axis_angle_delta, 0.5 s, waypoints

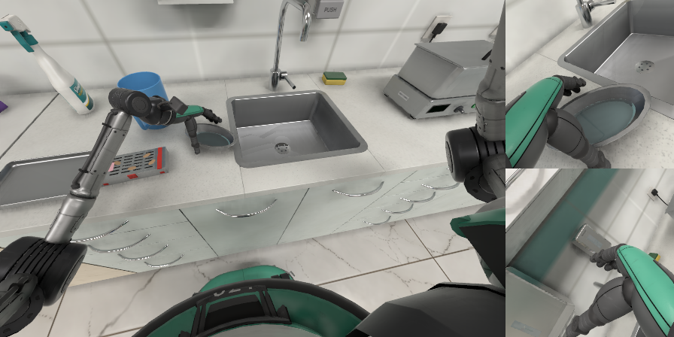R 487 -219 454, 90 44 1, 44 -90 0, 96, tips 15 -12 123, 21 106 124, 4 106 125, -13 107 122, -28 104 102. L 537 44 25, -8 -30 -95, -85 51 -9, 96, tips 10 14 122, 23 -120 118, 4 -120 123, -14 -121 116, -37 -121 88. Camera 120 -15 396, 58 -13 -80, -19 -98 2

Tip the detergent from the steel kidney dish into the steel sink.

right position: 0.0 0.0 0.0
left position: 0.0 0.0 0.0; gripper: 7.1; thumb: 0.8 -2.5 0.5; index: 0.0 2.4 0.9; middle: -0.1 2.6 0.6; ring: -0.1 2.5 0.8; little: 0.0 0.0 0.0
